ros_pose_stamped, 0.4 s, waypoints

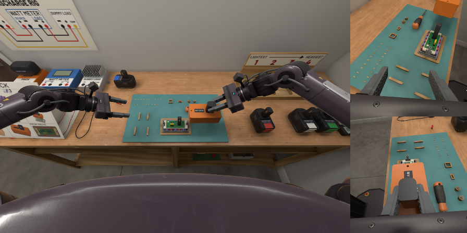R 456 -158 1074, -1 78 -62, 100 0 -1, 28. L 472 232 1041, 27 -74 -61, -94 -34 0, 73. Base. Head 0 58. Camera 123 0 1529, 53 0 -85, 0 -100 0
right_pose: {position: {x: 0.4564, y: -0.1579, z: 1.0741}, orientation: {x: -0.637, y: -0.636, z: -0.305, w: 0.311}}
right_gripper: {position: 0.0278}
left_pose: {position: {x: 0.4717, y: 0.2321, z: 1.0415}, orientation: {x: 0.736, y: -0.515, z: 0.360, w: 0.251}}
left_gripper: {position: 0.0730}
base: {forward: 0.0000, left: 0.0000, turn_left: 0.000}
head: {pan: -0.003, tilt: 1.012}

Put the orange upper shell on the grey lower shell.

right_pose: {position: {x: 0.4537, y: -0.0418, z: 1.0822}, orientation: {x: -0.636, y: -0.635, z: -0.307, w: 0.312}}
right_gripper: {position: 0.0218}
left_pose: {position: {x: 0.4722, y: 0.2325, z: 1.0412}, orientation: {x: 0.736, y: -0.515, z: 0.360, w: 0.251}}
base: {forward: 0.0001, left: -0.0001, turn_left: 0.000}
head: {pan: -0.006, tilt: 1.011}
